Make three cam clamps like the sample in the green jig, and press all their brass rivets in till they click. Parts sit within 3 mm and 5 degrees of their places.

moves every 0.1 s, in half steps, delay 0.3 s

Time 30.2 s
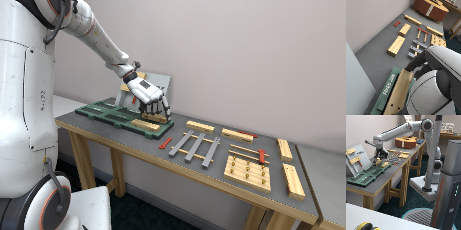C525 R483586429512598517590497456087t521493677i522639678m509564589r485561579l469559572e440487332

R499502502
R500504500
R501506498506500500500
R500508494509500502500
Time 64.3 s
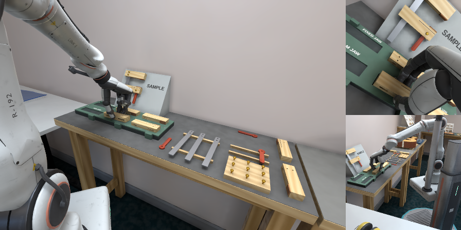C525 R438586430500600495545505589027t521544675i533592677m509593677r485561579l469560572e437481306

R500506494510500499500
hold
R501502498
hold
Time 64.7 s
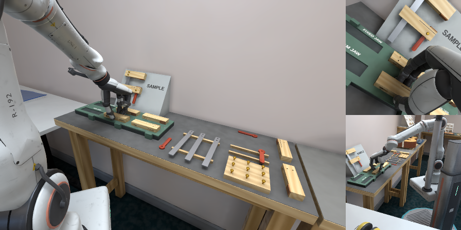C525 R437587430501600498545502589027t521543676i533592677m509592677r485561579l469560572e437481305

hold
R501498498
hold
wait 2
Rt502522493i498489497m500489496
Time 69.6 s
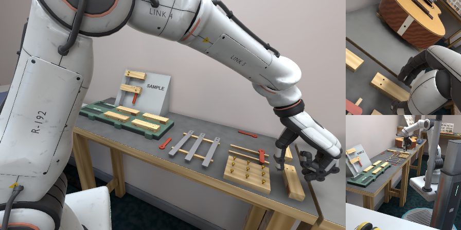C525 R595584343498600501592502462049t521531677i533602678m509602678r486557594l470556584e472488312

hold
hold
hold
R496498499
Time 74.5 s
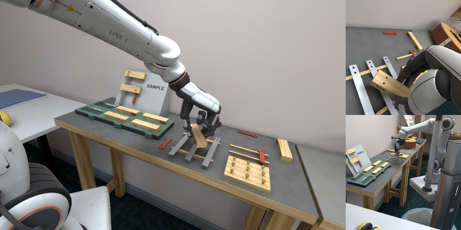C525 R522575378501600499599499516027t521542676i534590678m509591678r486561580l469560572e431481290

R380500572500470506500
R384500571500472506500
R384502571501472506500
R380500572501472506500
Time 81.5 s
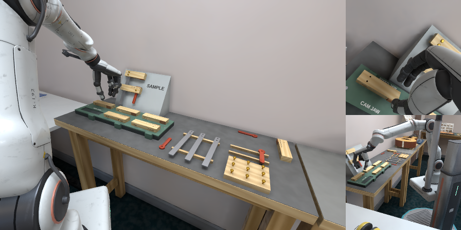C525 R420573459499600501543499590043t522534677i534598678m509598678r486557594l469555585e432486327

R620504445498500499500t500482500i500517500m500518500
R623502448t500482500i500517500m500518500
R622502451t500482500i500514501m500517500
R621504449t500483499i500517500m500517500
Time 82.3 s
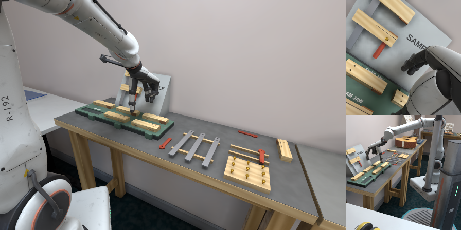C525 R470574435498600501543500590127t521492677i534640679m509641678r486557594l469555585e439481305

R625502448497500497500
R625502448
R623504448
R623504448
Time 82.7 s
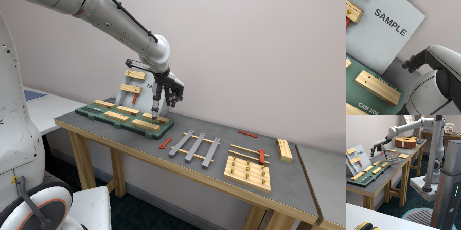C525 R497575425498600501543500590136t521485675i534648677m509648678r486557594l469555585e441481304

R623504448
R623504448
R623504448500500498500
R621504447
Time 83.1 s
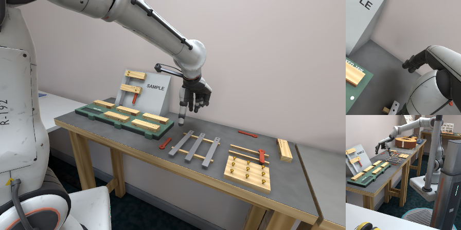C525 R524576414499600501542500591136t521485675i534648677m509648678r486557594l469555585e448482309

R621504447
R621504449
R623504448
R620504451
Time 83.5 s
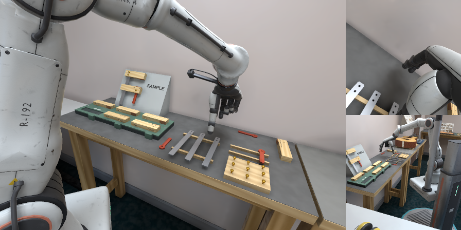C525 R555577402498600501542500591136t521485675i534648677m509648678r486557594l469555585e465486315

R620506453
R618508460
R618512468
R608516479
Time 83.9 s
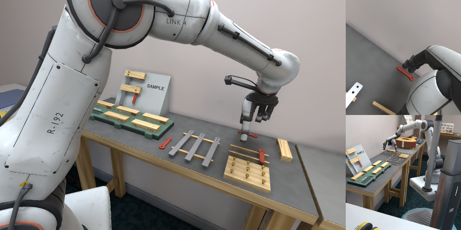C525 R582579391498600501542500591136t521485675i534648677m509648678r486557594l469555585e484496317

R588516490
R571512494
R547508498
R525504502
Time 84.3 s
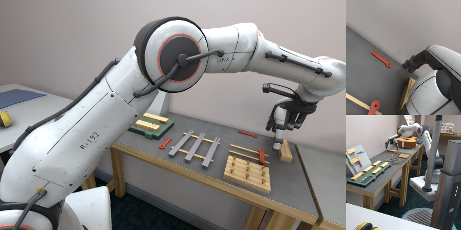C525 R607582385498600500542501591136t521485675i534648677m509648678r486557594l469555585e503513319

R511500501
R502498500
hold
hold
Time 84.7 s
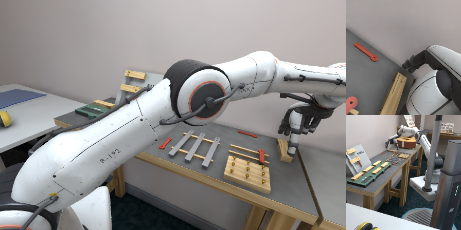C525 R617584385499600500542500591136t521485675i534648677m509648678r486557594l469555585e510522320

R498506499
R496514499
R496524499
R498530499
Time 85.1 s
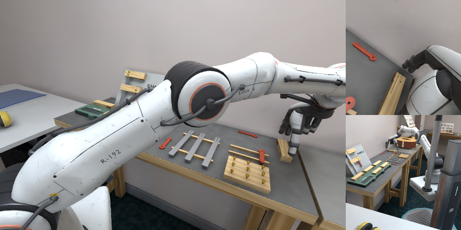C525 R617584385499600501542500591136t521485675i534648677m509648678r486557594l469555585e509521320

R498528499
R498516499
R498506499
hold
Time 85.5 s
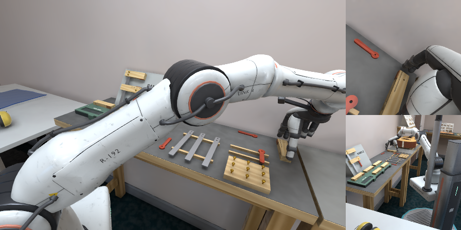C525 R616589385499600501542500591136t521485675i534648677m509648678r486557594l469555585e509521320

hold
Rt500508502i500497501m500498500
Rt500510502i500492501m500492500
Rt500509501i500488500m500489499
Rt500501500i500491500m500489500
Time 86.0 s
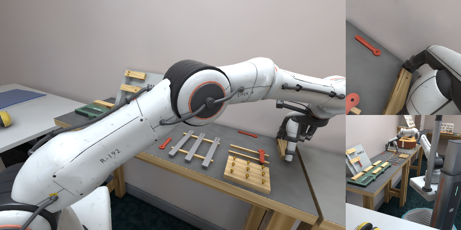C525 R616592385499600501542500591136t521485675i534648677m509648678r486557594l469555585e509521320

Rt500507501i500502500m500501500r500500499l501500499
Rt501518504i499501502m500501501r500500496l501501496
Rt501525504i499497503m500498501
Rt500519503i499490503m500492501r500500496l501501496
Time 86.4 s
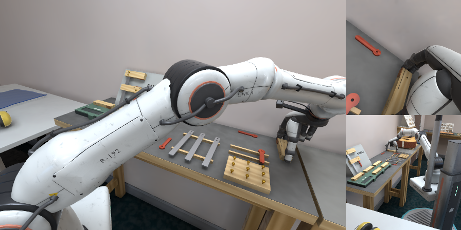C525 R616592385499600501542500591127t521490676i534639678m509639678r486557594l469555585e509521320

Ri499486503m500488501r500500496l501501496
Rt500516501r500500496
Rm500490500r500501496l500501497
R498496499t500519502i500490502r500501496l500501497
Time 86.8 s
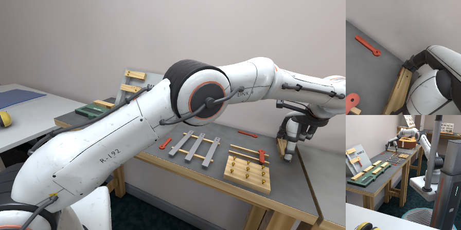C525 R616592385499600501542500591126t522497678i534645678m509644678r486557590l470556581e509521320

R493488496
R485476491500502500500r500501496l500501497
R470458489500504500500
R456448488500506500500
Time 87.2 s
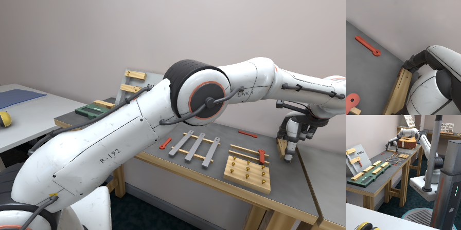C525 R616592385500600501542500591125t521495677i534642679m509641678r486558585l470558576e509521320

R436444493500512498500t501519502r499502498l500501498
R418448500500516500500
R402462510498518500500
R392478521498520500500
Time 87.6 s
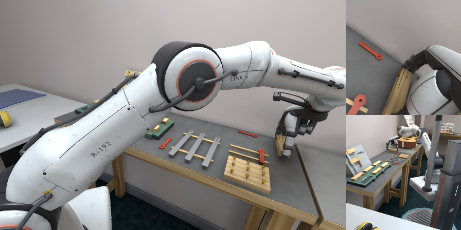C525 R611584383500600501545499589125t521495677i534642679m509641678r486559581l469559574e502511318

R380488530498522500500
R373494536498526500500
R375498536498526500500
R379498535498524500500
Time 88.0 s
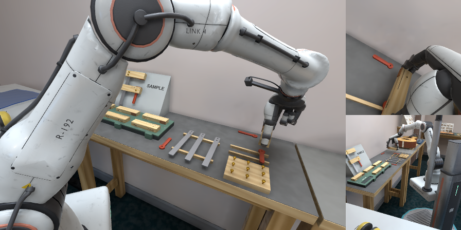C525 R590576385501600501558499582125t521495677i534642679m509641678r485560580l469560572e481493315

R387498533498522500500
R389498532499522502500
R392498531497520503500
R389498532497522503500
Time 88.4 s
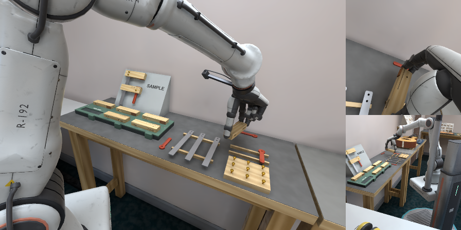C525 R563576393502600501573498568125t521495677i534642679m509641678r485560580l469560572e458484311

R385498535498522500500
R383498534498524500500
R375498536497526503500t502519502i499490502m499492500r500501499
R372498539497526503500
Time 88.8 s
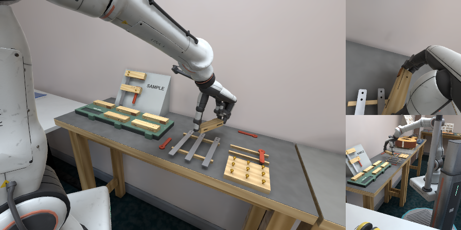C525 R538576400501600500584499554125t521495677i534642679m509641678r485560580l469560572e445481305

R370500539497526503500
R372500539497526503500
R370500539497526503500
R368500540497526503500
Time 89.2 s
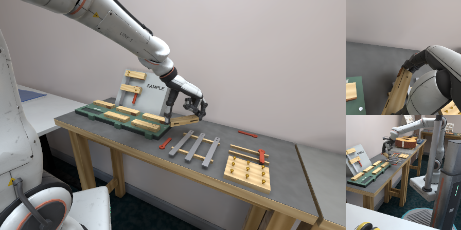C525 R511576408502600499593498537125t522495677i534642679m509641678r486561580l469560572e439481302

R368500540497528505500
R372500539497528505500
R374500538497526505500
R368500540497526505500t500519502
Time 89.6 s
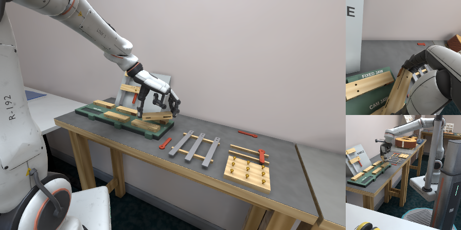C525 R483576416503600498599497517125t522495677i533642679m509641678r486561579l469560572e439481308

R370502539497526505500
R372502539497526505500
R370502539497526505500
R368502540497526505500
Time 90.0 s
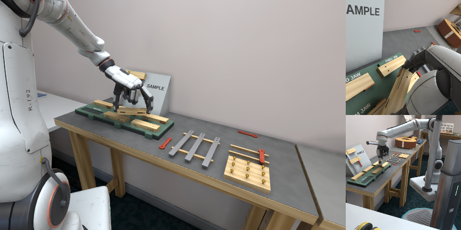C525 R454576424502600497600498495125t522495677i533642679m509641678r486561579l469560572e434484323

R374506540497526505500
R387514543497524505500t499518502m501492500
R403524547499522504500
R427532547499518504500
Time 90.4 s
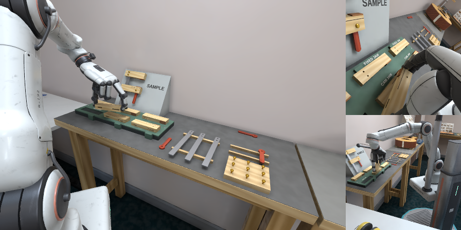C525 R426576432502600495597497475125t522495677i533642679m509641678r486561579l469560572e424493342

R447532542500512506500
R469528533500508506500
R485522522501504504500
R497514513
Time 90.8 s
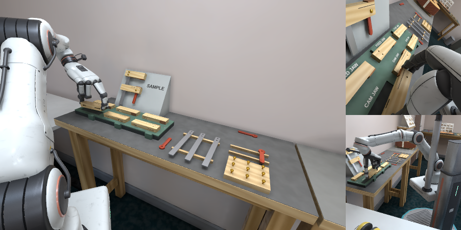C525 R404580442501600494591497459125t521495677i534642679m509642678r486561579l469560572e412510359

hold
R500498500
hold
hold
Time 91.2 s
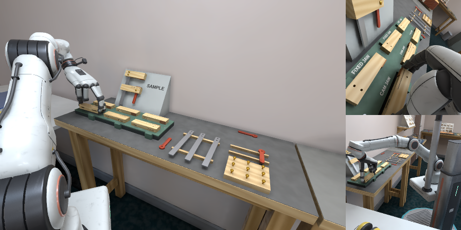C525 R400585447499600494589498455125t521495677i534642679m509642678r486561579l469560572e409519366

R502502500502500500500
R502504500
R500504500502502500500
R500504500
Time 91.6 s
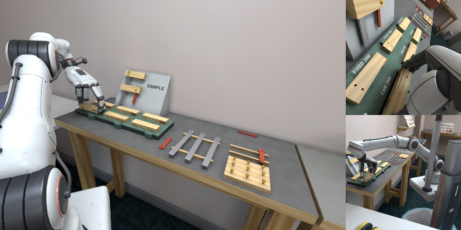C525 R400585447499600494590499455125t521495677i534642679m509642678r486561579l469560572e409519366

R500502502
R501502504
R501502504t501518502m499491501
R502504500
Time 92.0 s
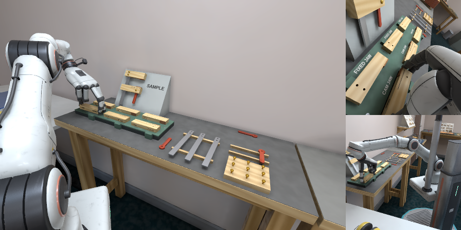C525 R400586448499600495589499455125t521495677i534642679m509642678r486561579l469560572e409520366

R503506495506500499500
R502508493510500498500t503518502i499490502
R502510493508500498500
R502498500500500500500
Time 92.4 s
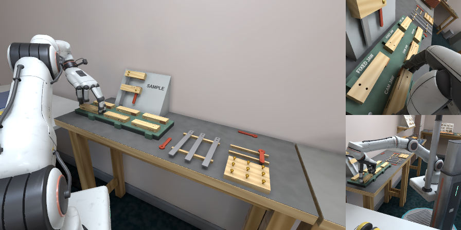C525 R399587449499600495589499455125t520495677i534642679m509642678r486561579l469560572e409521367

hold
R502500500
hold
hold
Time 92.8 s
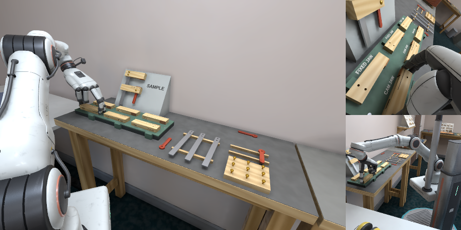C525 R400587449500600500589500455125t522494677i533641679m509641678r486561579l469560572e409517364

R501500498
hold
R501498498502500500500
R501494498504500499500
R501490496t500519502m500493500
R502490491
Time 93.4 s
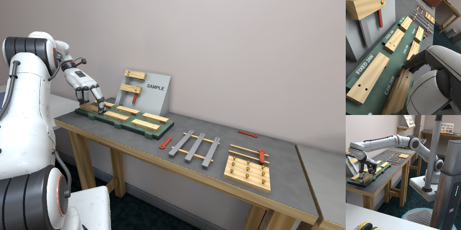C525 R400587449500600499589500455125t522494677i533641679m509641678r486561579l469560572e409518365

R503492489498498500500
R503494489496496501500
hold
R503500495498500499500
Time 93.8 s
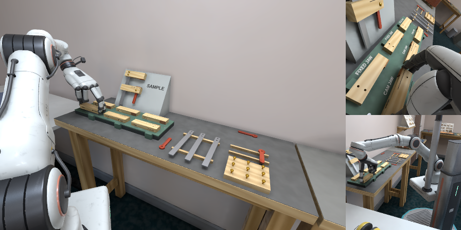C525 R400585448501600501589500455125t522495677i533641679m509641678r486561579l469560572e410516363

hold
Rt499519502
hold
hold
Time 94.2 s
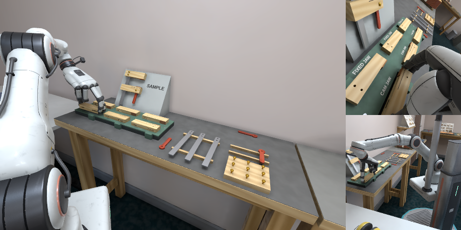C525 R400585447501600499590499456125t522495677i533642679m509641678r486561579l469560572e410515363

hold
R504498499
hold
R503500497
hold
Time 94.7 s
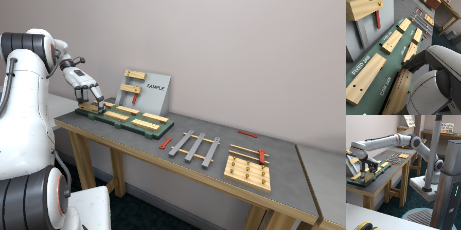C525 R400585447501600499590499456125t521495677i533642679m509641678r486561579l469560572e410515363

R501498498
hold
R502500501496502501500
R501502506492502502500
